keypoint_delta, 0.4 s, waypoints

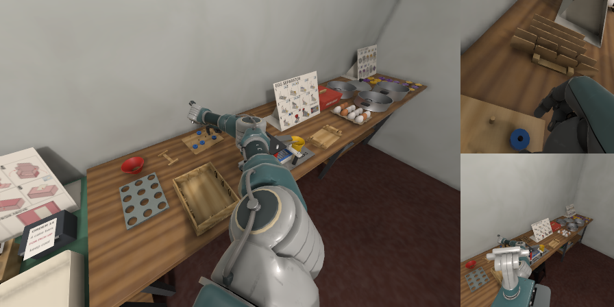R -97 558 733, -13 97 22, 86 0 51, 28, tips 15 17 125, 15 77 126, 6 43 74, -10 40 66, -21 39 60. Base. Head -65 45. Camera 626, 0 71 70, 100 0 0

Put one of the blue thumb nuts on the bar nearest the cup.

R497543506496500498504500502t500501500i500500500m500500500r500500500l499499500 B500500500
